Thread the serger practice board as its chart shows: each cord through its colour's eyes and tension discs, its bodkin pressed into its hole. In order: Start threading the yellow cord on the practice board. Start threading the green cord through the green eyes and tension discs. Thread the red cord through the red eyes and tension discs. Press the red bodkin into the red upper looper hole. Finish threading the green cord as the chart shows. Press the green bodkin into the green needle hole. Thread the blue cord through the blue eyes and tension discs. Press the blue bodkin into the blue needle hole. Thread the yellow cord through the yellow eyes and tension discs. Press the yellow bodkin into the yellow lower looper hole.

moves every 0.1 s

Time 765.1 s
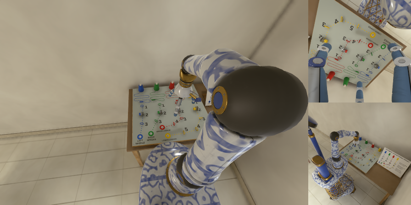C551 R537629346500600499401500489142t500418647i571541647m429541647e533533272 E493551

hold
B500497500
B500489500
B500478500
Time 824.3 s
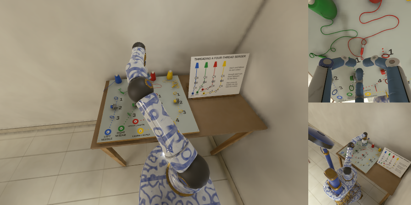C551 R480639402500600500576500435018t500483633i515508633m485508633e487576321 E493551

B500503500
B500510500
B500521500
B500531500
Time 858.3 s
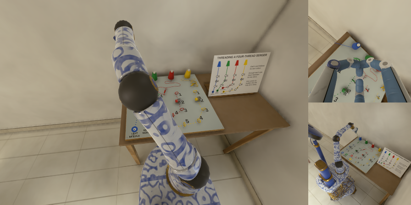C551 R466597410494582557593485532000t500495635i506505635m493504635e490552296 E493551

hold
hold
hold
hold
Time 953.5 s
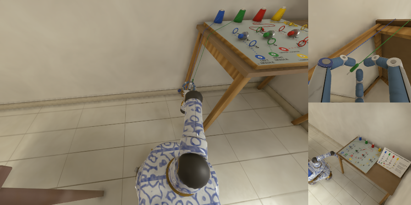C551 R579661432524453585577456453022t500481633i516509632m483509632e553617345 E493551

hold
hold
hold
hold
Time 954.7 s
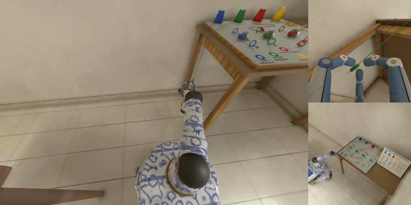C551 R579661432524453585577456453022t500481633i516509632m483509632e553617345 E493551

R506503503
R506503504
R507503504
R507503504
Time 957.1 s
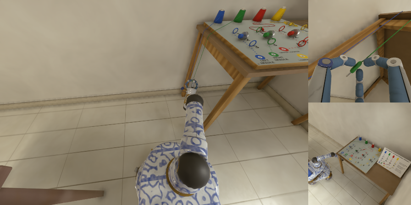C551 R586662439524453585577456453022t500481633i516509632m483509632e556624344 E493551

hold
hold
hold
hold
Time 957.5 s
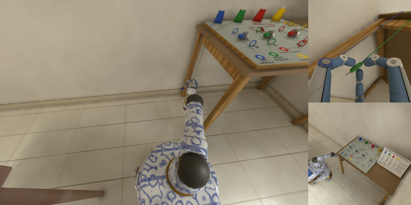C551 R586662439524453585577456453022t500481633i516509632m483509632e556624344 E493551

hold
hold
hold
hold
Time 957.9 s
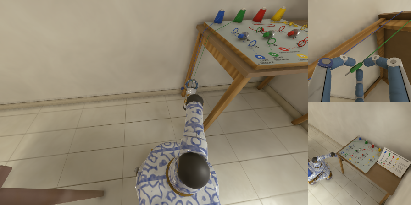C551 R586662439524453585577456453022t500481633i516509632m483509632e556624344 E493551

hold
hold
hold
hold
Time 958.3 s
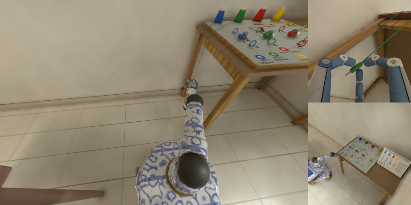C551 R586662439524453585577456453022t500481633i516509632m483509632e556624344 E493551

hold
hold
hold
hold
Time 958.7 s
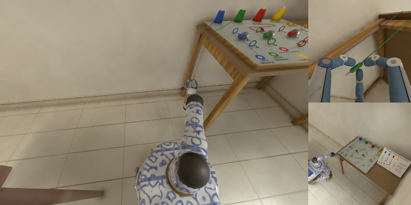C551 R586662439524453585577456453022t500481633i516509632m483509632e556624344 E493551

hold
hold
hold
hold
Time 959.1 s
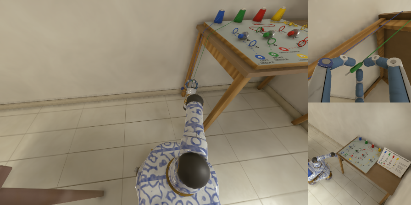C551 R586662439524453585577456453022t500481633i516509632m483509632e556624344 E493551

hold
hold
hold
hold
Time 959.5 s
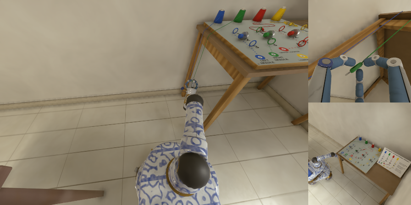C551 R586662439524453585577456453022t500481633i516509632m483509632e556624344 E493551

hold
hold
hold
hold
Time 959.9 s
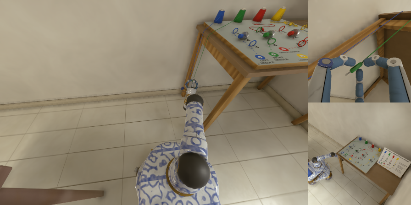C551 R586662439524453585577456453022t500481633i516509632m483509632e556624344 E493551

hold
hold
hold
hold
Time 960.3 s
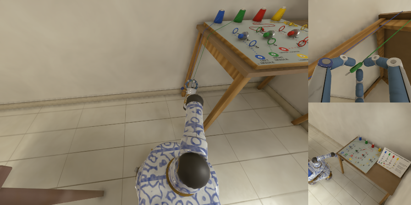C551 R586662439524453585577456453022t500481633i516509632m483509632e556624344 E493551

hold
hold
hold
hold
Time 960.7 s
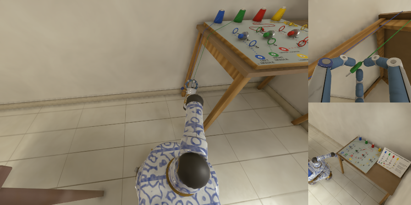C551 R586662439524453585577456453022t500481633i516509632m483509632e556624344 E493551

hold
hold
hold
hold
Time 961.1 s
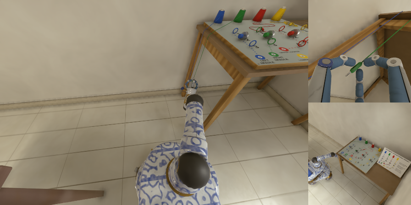C551 R586662439524453585577456453022t500481633i516509632m483509632e556624344 E493551

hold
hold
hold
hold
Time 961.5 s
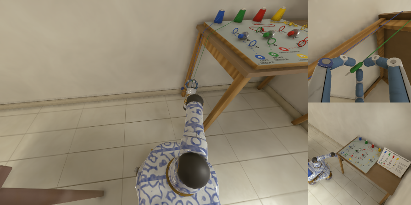C551 R586662439524453585577456453022t500481633i516509632m483509632e556624344 E493551

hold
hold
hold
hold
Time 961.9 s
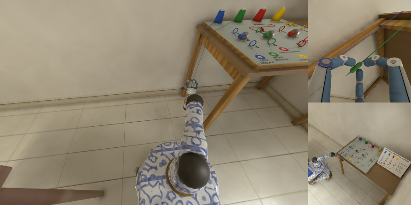C551 R586662439524453585577456453022t500481633i516509632m483509632e556624344 E493551

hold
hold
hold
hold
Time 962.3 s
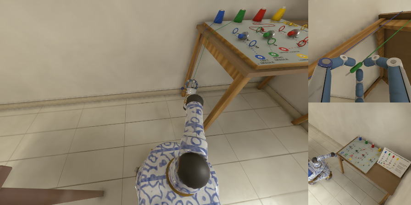C551 R586662439524453585577456454022t500481633i516509632m483509632e556624344 E493551

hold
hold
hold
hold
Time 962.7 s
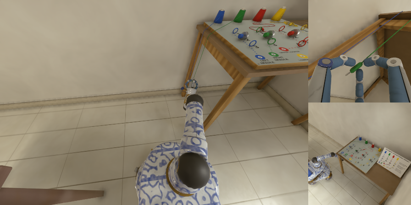C551 R586662439524453585577456453022t500481633i516509632m483509632e556624344 E493551

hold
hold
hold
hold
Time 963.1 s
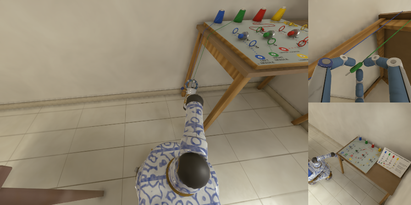C551 R586662439524453585577456453022t500481633i516509632m483509632e556624344 E493551

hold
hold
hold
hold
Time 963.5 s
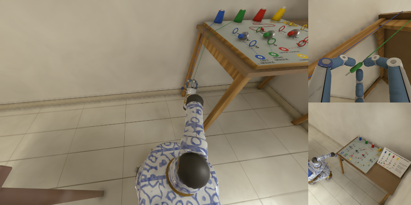C551 R586662439524453585577456453022t500481633i516509632m483509632e556624344 E493551

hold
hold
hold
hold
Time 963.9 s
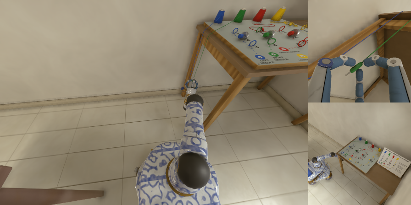C551 R586662439524453585577456453022t500481633i516509632m483509632e556624344 E493551

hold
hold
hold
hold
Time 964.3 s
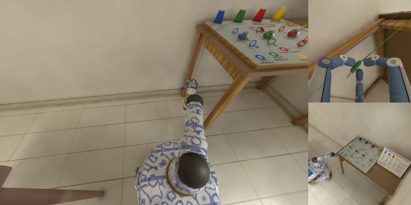C551 R586662439524453585577456453022t500481633i516509632m483509632e556624344 E493551

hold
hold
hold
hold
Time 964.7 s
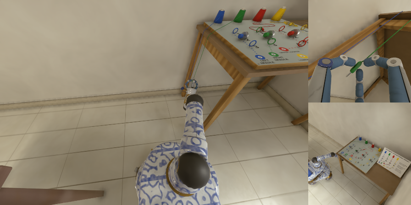C551 R586662439524453585577456453022t500481633i516509632m483509632e556624344 E493551

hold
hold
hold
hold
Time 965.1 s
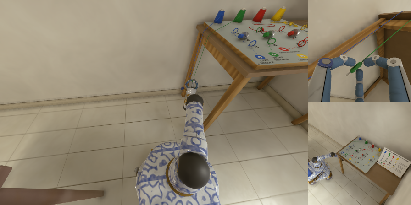C551 R586662439524453585577456453022t500481633i516509632m483509632e556624344 E493551

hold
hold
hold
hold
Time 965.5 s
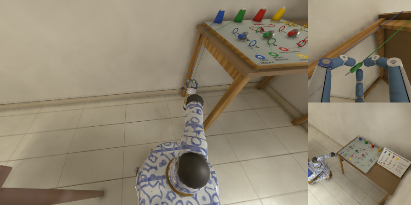C551 R586662439524453585577456453022t500481633i516509632m483509632e556624344 E493551

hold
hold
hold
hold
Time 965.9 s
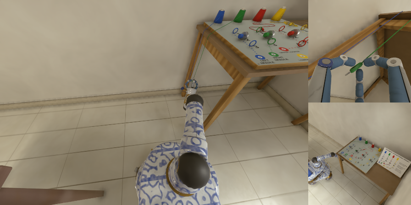C551 R586662439524453585577456453022t500481633i516509632m483509632e556624344 E493551

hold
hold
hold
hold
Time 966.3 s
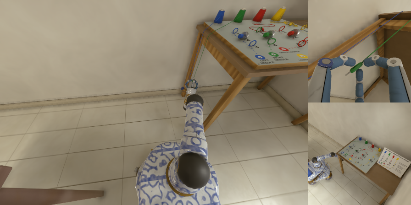C551 R586662439524453585577456453022t500481633i516509632m483509632e556624344 E493551

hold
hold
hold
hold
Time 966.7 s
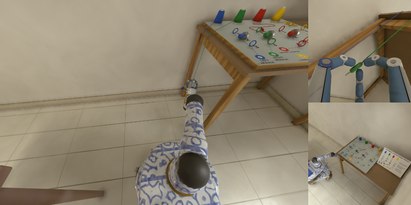C551 R586662439524453585577456453022t500481633i516509632m483509632e556624344 E493551

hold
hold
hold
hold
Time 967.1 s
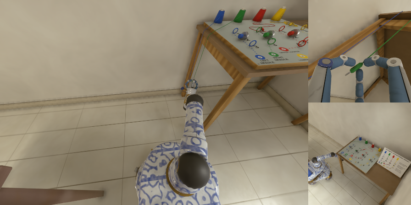C551 R586662439524453585577456453022t500481633i516509632m483509632e556624344 E493551

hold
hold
R501499500
R502498500
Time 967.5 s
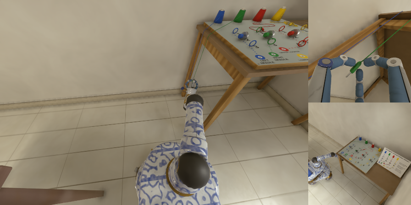C551 R587662439524453585577456453022t500481633i516509632m483509632e556624344 E493551

hold
hold
Rt500503499i498499500m502499500
Rt500505499i496498500m504498500
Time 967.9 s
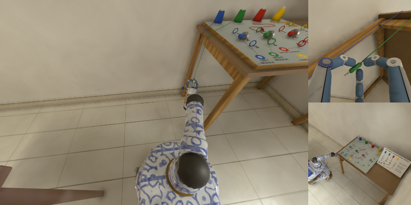C551 R587662439524453585577456454020t500482632i516509632m484509632e556623344 E493551

Rt500505500
Rt500504500i496498500m504498500
Rt500499500i499499500m501500500
Rt500501499i497498499m502499499
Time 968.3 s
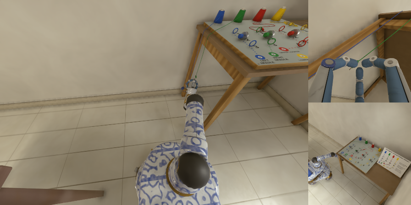C551 R587662439524453585577456453013t500486632i512507633m488507632e556623344 E493551

Rt500499500i499500500m501500500
Rt500502500i498499499m502499499
Rt500501500
Rt500501501i499499501m501499501
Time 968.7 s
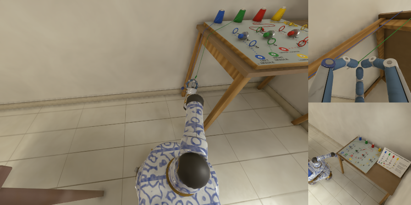C551 R587662439524453585577456453009t500487632i510506632m489506631e556623344 E493551

Rt500501500i498499500m501499500
Ri498499499
Rt500501500i501500500m500500501
Ri501500501m500500501
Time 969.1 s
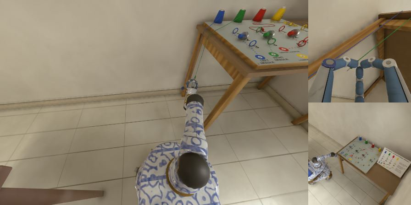C551 R587662439524453585577456453008t500488632i510505632m489506632e556623344 E493551

hold
hold
hold
hold
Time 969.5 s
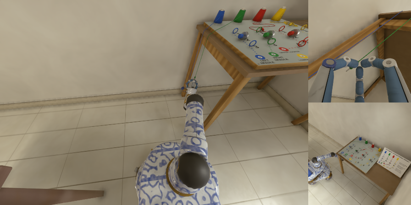C551 R587662439524453585577456453008t500488632i510506633m489506633e556623344 E493551

hold
hold
hold
hold
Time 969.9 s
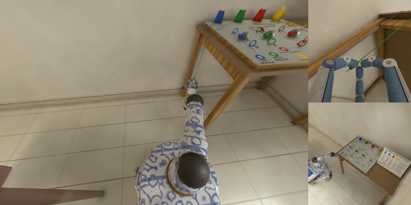C551 R587662439524453585577456453008t500488632i510506633m489506633e556623344 E493551

hold
hold
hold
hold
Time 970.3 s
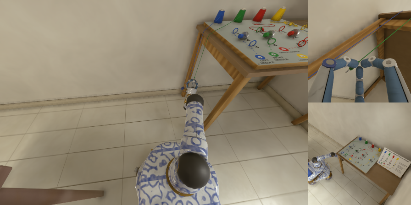C551 R587662439524453585577456453008t500488632i510506633m489506633e556623344 E493551

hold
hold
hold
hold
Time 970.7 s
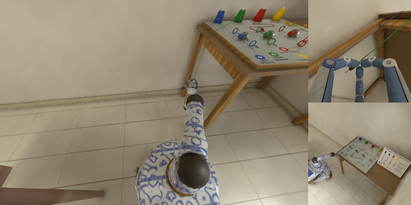C551 R587662439524453585577456454008t500488632i510506633m489506633e556623344 E493551

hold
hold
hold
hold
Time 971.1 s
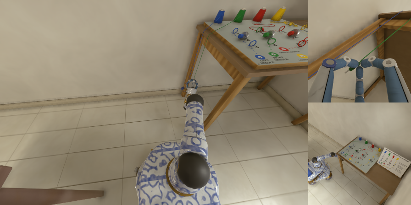C551 R587662439524453585577456453008t500488632i510506633m489506633e556623344 E493551

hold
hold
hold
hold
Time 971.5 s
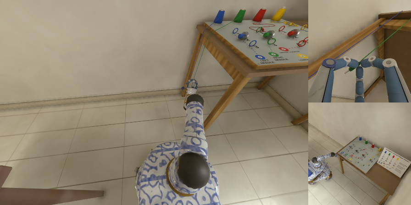C551 R587662439524453585577456453008t500488632i510506633m489506633e556623344 E493551

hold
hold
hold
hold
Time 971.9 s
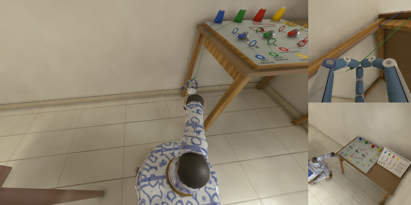C551 R587662439524453585577456453008t500488632i510506633m490506633e556623344 E493551

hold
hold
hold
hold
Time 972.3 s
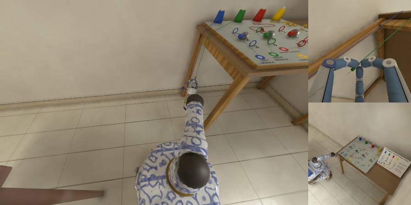C551 R587662439524453585577456453008t500488632i510506633m489506633e556623344 E493551

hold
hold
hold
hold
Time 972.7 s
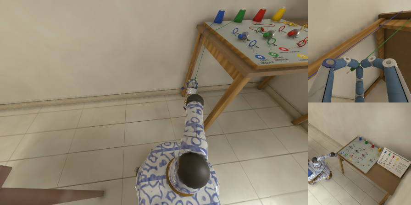C551 R587662439524453585577456453008t500488632i510506633m489506633e556623344 E493551

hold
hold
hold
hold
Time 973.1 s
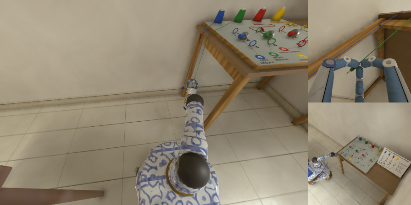C551 R587662439524453585577456453008t500488632i510506633m489506633e556623344 E493551

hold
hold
R500501499502500500500t500498500i501501500m499501500
R499503497504500499500t500493500i506504500m494504500
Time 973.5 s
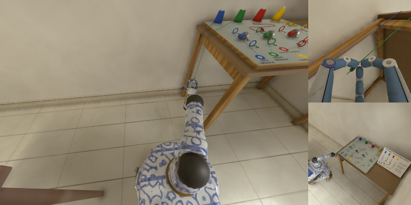C551 R587662439524451584576456453009t500487632i511506633m489506633e556624344 E493551

R498504496504501499500t500493500
R498504496504501499500
R499503496505500499500
R499504496505500498500
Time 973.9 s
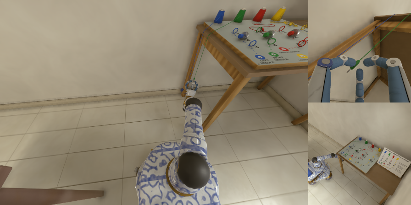C551 R586663437524445580575458449022t500481632i516509633m484510633e556630343 E493551

R499504496504500498500
R499503496504500499500
R499502497
hold
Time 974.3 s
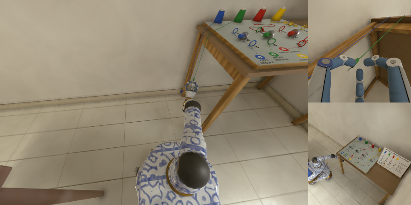C551 R586664436523442578575460447022t500481632i516510633m484510633e556635342 E493551

hold
hold
hold
hold
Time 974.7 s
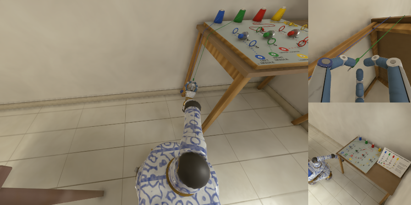C551 R586664436523442578575460447022t500481632i516510633m484510633e556635342 E493551

hold
hold
hold
hold
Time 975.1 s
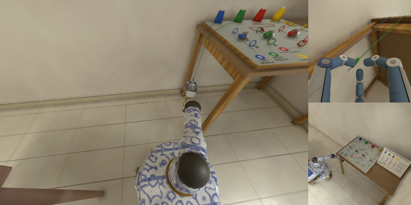C551 R586664436523442578575460447022t500481632i516510633m484510633e556635342 E493551

hold
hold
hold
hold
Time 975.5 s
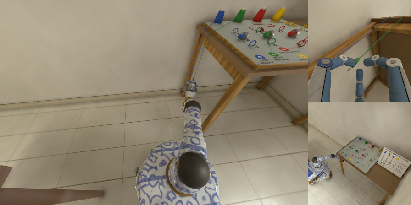C551 R586664436523442578575460447022t500481632i516510633m484510633e556635342 E493551

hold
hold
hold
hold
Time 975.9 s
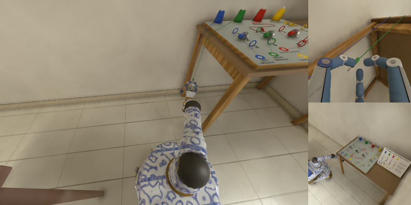C551 R586664436523442578575460447022t500481632i516510633m484510633e556635342 E493551

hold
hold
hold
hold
